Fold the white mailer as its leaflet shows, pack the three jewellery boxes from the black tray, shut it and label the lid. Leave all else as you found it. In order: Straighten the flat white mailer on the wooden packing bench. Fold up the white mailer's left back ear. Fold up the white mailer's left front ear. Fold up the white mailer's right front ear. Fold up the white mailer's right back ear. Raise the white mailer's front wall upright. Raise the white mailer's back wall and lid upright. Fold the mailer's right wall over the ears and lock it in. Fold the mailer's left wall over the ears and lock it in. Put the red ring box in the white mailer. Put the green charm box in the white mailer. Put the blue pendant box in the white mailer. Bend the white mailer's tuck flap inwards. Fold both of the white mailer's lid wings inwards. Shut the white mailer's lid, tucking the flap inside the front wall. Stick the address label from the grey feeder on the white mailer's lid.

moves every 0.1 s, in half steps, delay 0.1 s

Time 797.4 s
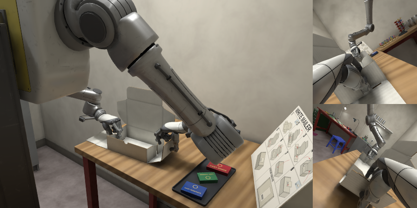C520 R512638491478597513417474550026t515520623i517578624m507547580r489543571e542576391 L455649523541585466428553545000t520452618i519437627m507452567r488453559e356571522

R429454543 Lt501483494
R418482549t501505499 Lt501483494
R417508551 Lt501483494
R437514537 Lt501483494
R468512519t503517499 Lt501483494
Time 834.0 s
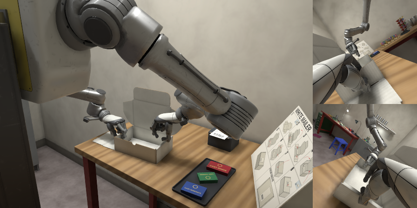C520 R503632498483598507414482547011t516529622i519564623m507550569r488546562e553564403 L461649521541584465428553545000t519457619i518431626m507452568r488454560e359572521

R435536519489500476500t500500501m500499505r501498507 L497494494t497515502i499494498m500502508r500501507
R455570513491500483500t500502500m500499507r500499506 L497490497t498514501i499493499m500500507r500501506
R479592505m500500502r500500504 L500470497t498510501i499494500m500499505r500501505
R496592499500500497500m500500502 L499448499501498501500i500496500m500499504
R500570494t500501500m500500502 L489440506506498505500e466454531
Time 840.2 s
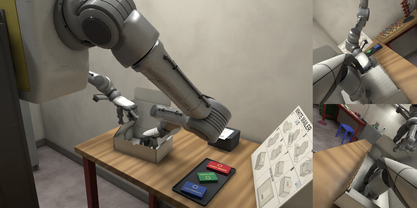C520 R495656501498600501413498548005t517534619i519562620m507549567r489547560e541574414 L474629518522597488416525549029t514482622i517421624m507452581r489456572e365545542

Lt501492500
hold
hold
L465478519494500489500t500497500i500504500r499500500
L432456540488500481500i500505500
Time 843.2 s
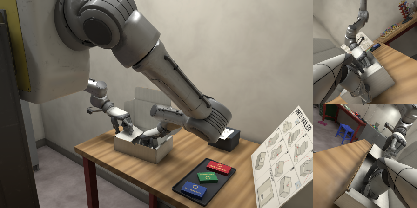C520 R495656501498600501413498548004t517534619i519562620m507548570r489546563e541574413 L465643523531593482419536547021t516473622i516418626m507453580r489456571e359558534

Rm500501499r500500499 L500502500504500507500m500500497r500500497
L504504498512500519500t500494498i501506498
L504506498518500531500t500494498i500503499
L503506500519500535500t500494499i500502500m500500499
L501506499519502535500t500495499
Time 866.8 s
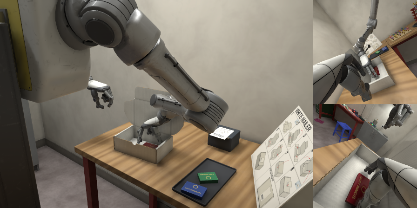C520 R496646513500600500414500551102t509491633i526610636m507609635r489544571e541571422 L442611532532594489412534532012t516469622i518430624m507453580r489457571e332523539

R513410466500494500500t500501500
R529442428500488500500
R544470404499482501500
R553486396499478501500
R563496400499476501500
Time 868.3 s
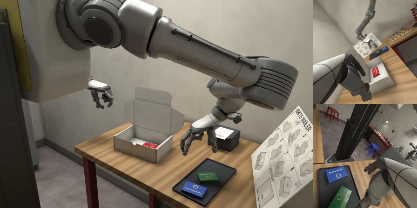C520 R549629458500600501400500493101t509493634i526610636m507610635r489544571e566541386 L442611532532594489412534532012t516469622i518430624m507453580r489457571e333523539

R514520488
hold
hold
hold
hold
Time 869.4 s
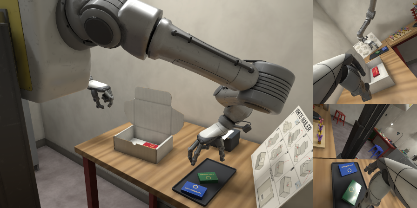C520 R553634456501600500401501489101t509493634i526610636m507610635r489544571e566543387 L442611532532594489412534532012t516469622i518430624m507453580r489457571e333523539

R498530496500504500500t501505500i500493500m500495500
R500530497500504500500t501505500i500496500m500495500
R500530497500504500500t501505500i500497500m500495500
R498532496500504500500t500502500i499500500m500499500
R498542496t500506501i500497500m500497500r500500499e491522516
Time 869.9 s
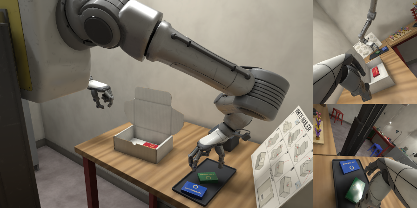C520 R553642456500600500400500493087t510500634i526604636m507603635r489544571e564547388 L442611532532594489412534532012t516469622i518430624m507453580r489457571e333523539

R499548499t500501500i500499500r500499500e488526522
R500530500501502499500t500501500i500501500m500499500
Rt500505500i500499500m500497500r500500499
Rt500499500m500499500r500501500
Rt500503500i500499500m500498500
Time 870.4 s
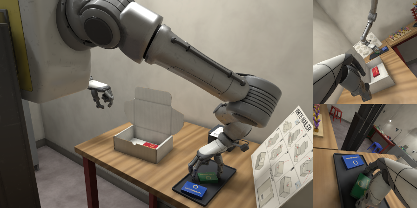C520 R553651455500600500400500495079t511505634i525602636m507600635r489543570e561552390 L442611532532594489412534532012t516469622i518430624m507453580r489457571e332523539

Rt500497499i500499499m500501500r500500501
Ri500499500
Rt500501500i500498500m500496500
Rt501506500i500495500m500495500
Rm500495500
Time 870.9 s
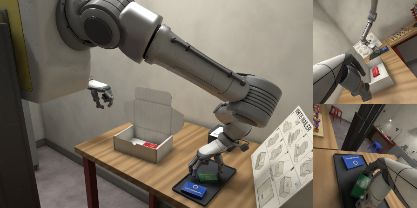C520 R553651455500600500400500495080t511503633i525600636m507599635r489544571e561552390 L442611532532594489412534532012t516469622i518430624m507453580r489457571e332524539

Rt501505500i500495500m500495500
Rt501505500i500495500m500495500
Rt500501500i500495500m500499500
Ri500495500m500501500
Rt500504500i500499500m500498500
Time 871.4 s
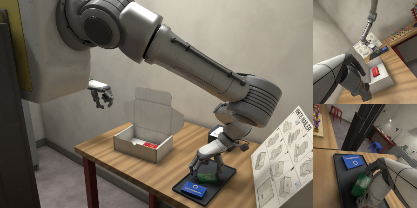C520 R553651455500600500400500495068t512508634i526592635m507593635r489544571e561552390 L442611532532594489412534532012t516469622i518430624m507453580r489457571e332524539

Rt501510500i500498500m500495499r500500498
Rt501516499i500495500m500493499r500500497
Rt501515499r500500497
Rt501514499i499492500m500492499r500500497
Rt501514499r500500497
Rt501514499r500500497
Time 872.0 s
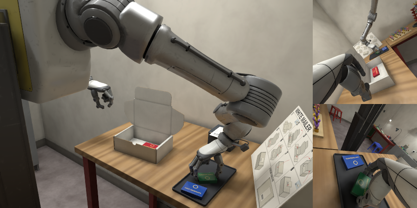C520 R553651455500600500400500495065t512511634i526592635m507592635r489544568e561552390 L442611532532594489412534532012t516469622i518430624m507453580r489457571e332524539

Rt501514499r500500497
R499486499t501514499r500501497
R499460499t501514499r500501497
R497430500t501514499
R496406499t501514499r500501498
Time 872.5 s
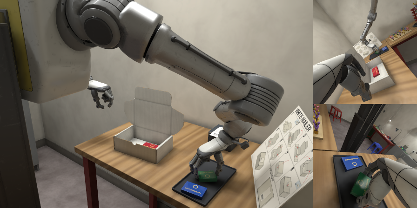C520 R553647455500600500400500495065t512511634i525591635m507592635r489544563e563550389 L442611532532594489412534532012t516469622i518430624m507453580r489457571e332524539

R479406511500504500500t501514499
R453424530499512501500t501514499r500501499
R431452547499518501500t501514499r500501499e505490515
R415480558500522503500t501514499
R409496562501524501500t500514499
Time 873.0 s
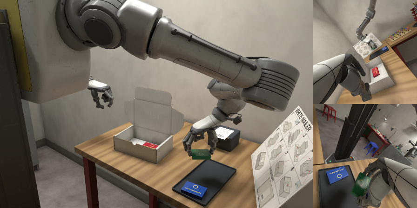C520 R544627461501600500400501503065t512511634i525591635m507592635r489546561e567540386 L442611532532594489412534532012t516469622i518430624m507453580r489457571e332524539

R408500559500524500500t500514499
R408500559501524501500t500514499
R409500562501524501500t500514499
R409502562503524500500t500514499
R407502561503522500500t500514499
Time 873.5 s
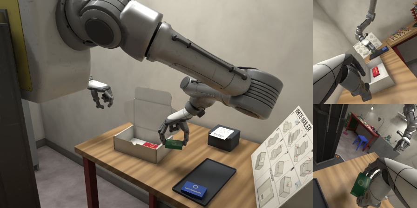C520 R517626481500600499404501527065t512511634i525591635m507592635r489546560e561552397 L442611532532594489412534532012t516469622i518430624m507453580r489457571e332523539

R409504562501522501500t500514499
R409504562501522501500t500514499
R414514559503520500500t500514499
R420528556501518499500t500514499
R440554540501514499500t500514499
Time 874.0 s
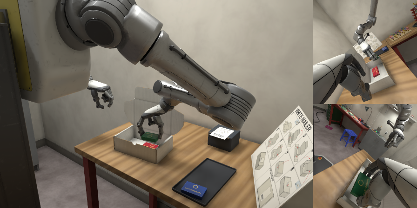C520 R495628496500600499410500545065t512511634i525591635m507592635r489546560e552563409 L442611532532594489412534532012t516469622i518430624m507453580r489457571e333523539

R472584518503506500500t500514499
R493594502t500514499
R501580496t500514499
R503554494t500514499
R501522496t500514499
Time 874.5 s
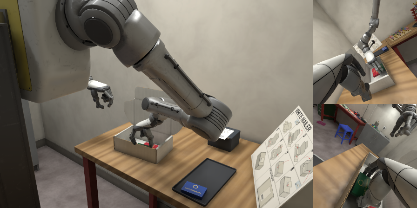C520 R487649502500600499413500550065t512511634i525591635m507592635r489546560e540575414 L442611532532594489412534532012t516469622i518430624m507453580r489457571e332523539

R500504497t500514499
Rt500514499
Rt500514499
Rt500514499
Rt500514499
Rt500514499
Rt500514499
Rt500514499
Rt500514499
Rt500514499
Rt500511500i500495500m500495500
Rt500504500i500498500m500498500
Rt500499500i500501500m500501500
hold
Ri500501500m500501500
Rt500499500i500501500m500501500
Rt500497500i500503500m500503500
Rt499493500i500506500m500506500r500499503
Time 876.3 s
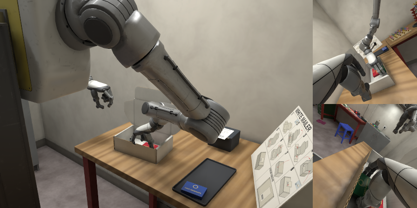C520 R487651502500600500413500550070t512508634i526594635m507595635r489546560e540575414 L442611532532594489412534532012t516469622i518430624m507453580r489457571e332524539

Rr500498506
Rm500503500r500498508
Rt500499500r500499506
Rr500499505
R501494499
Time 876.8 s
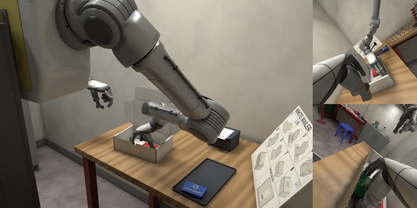C520 R487651502500600500413500550081t511502634i526599635m507600635r489544569e540575414 L442611532532594489412534532012t516469622i518430624m507453580r489457571e332523539

R501472499
R500444497
R501414496500502500500
R507400496500508500500
R518422492500528500500
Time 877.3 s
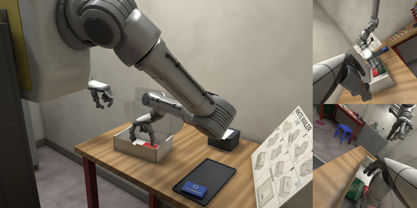C520 R488637502500600500414500551081t511502634i526599635m507600635r489543571e544572413 L442611532532594488412534532012t516469622i518430624m507453580r489457571e332524539

R531454488500546500500
R536478485499554501500
R538492486500558500500
R538498486500558500500
R539500485500556500500
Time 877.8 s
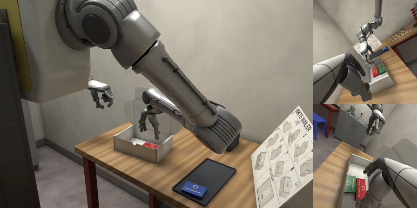C520 R497627499500600500445500584081t511502634i526599635m507600635r489543571e544575399 L442611532532594489412534532012t516469622i518430624m507453580r489457571e332524539

R543498480501556499500
R550498470500556497500
R559498446500544500500
R567500426500526500500
R564500409500494497500
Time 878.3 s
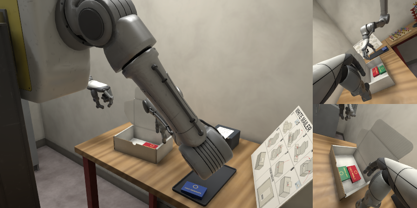C520 R510626490499600500488500599081t511502634i526599635m507600635r489543571e534582382 L442611532532594488412534532012t516469622i518430624m507453580r489457571e333524539

R555500401500464497500
R551500399500448500500
R546500401499442501500
R545498400499442501500
R545498400499444501500e567358484
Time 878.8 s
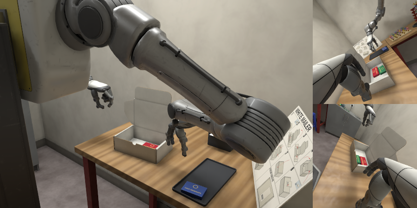C520 R525626464501600500452500587081t511502634i526599635m507600635r489543571e552556361 L442611532532594489412534532012t516469622i518430624m507453580r489457571e333524539

R548498399499444501500e552370497
R545504402499446501500e535398503
R539526418499454501500e516454507
R528546438499464501500
R514536464497480500500
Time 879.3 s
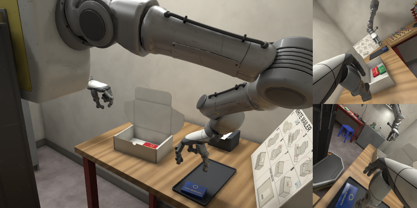C520 R537632438500600501415500553081t511502634i526599635m507600635r489543571e564528358 L442611532532594489412534532012t516469622i518430624m507453580r489457571e333524539

hold
hold
hold
hold
hold
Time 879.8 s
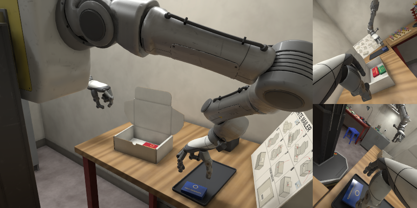C520 R537634436501600500414501551081t511502634i526599635m507600635r489543571e564529358 L442611532532594489412534532012t516469622i518430624m507453580r489457571e333524539

R497500500
hold
hold
hold
R500520500500494500500t500497500i500504500m500503500
R500542500500490500500t499495500i500506500m500505500
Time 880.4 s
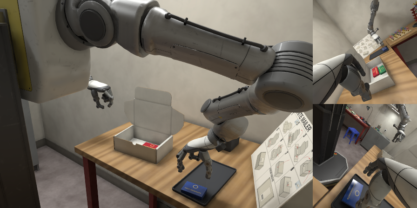C520 R537634437501600500414501550081t511502634i526599635m507600635r489543571e564529358 L442611532532594489412534532012t516469622i518430624m507453580r489457571e333524539

R499550501500492500500
R500548503500492500500
R500550500500494500500m500501500
R499548499
R497528497
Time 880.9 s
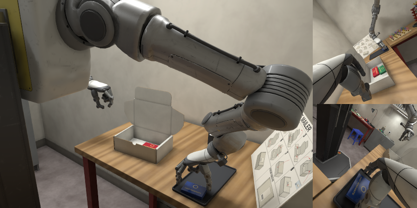C520 R538649437500600500410500544092t510497634i526605635m507605635r489543571e562540363 L442611532532594489412534532012t516469622i518430624m507453580r489457571e333524539

hold
hold
hold
Rt500502500i500498500m500498500
Rt501505500i500495500m500495500
Rt501505500
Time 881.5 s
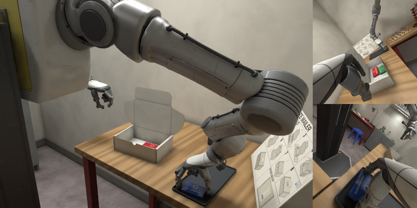C520 R537651437500600500410500544089t510498634i526604636m507604635r489543571e561543363 L442611532532594489412534532012t516469622i518430624m507453580r489457571e333524539

Rt501505500i500495500m500495500
Rt501505500i500495500m500495500
Rt501505500i500495500m500495500
Rt500501500i500501500m500495500
Rt500505500i500499500m500499500
Rt500510501i499496501m500497500r500501498
Rt501516500i499493500m500495499r500500497
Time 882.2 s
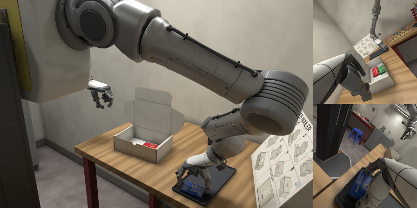C520 R537651437500600500410500544077t511504634i526598635m507597635r489543571e561543363 L442611532532594489412534532012t516469622i518430624m507453580r489457571e333524539

Rt500514500m500494499r500500497
Rt500514500i500493500m500493499r500500497
Rt500513500r500500497
Rt500513500r500500497
Rt500513500r500501497
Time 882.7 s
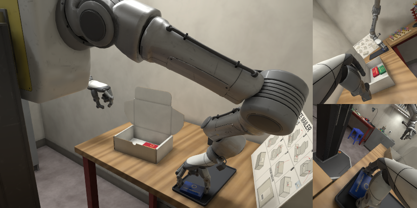C520 R537651437500600500410500544075t511506634i526598635m507597635r489544566e561543363 L442611532532594489412534532012t516469622i518430624m507453580r489457571e333524539

R499494499t500513500r500501497
R500474500t500513500r500501497
R500448500t500513500
R497422500t500513500r500501498
R494406503500502500500t500513500
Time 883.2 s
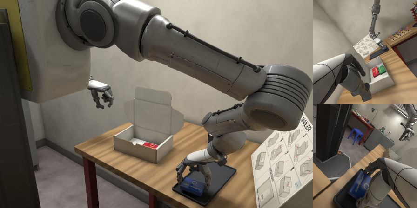C520 R538645437500600500410500544075t511505634i526598635m507597635r489545562e562539362 L442611532532594489412534532012t516469622i518430624m507453580r489457571e333524539

R488414522500514500500t500513500r500502499
R479434540500526500500t500513500
R473462552500532500500t500513500
R472486556501534501500t500513500
R471496557501534501500t500513500
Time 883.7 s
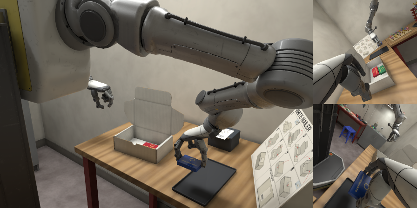C520 R533626447501600499421501561075t511505634i526597635m507597635r489547560e564531360 L442611532532594489412534532012t516469622i518430624m507453580r489457571e333524539

R469498556501534501500t500513500
R469500556503536500500t500513500
R469502556501536499500t500513500
R471500555501534499500t500513500
R471502555501534499500t500513500
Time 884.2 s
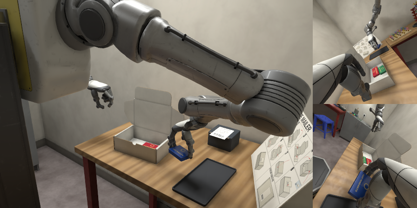C520 R526626463500600499445501584075t511505634i526597635m507597635r489547560e557549362 L442611532532594489412534532012t516469622i518430624m507453580r489457571e333524539

R469502556501536499500t500513500
R471502555501536499500t500513500
R471500555501534499500t500513500
R471502555501534499500t500513500
R469502556501536499500t500513500
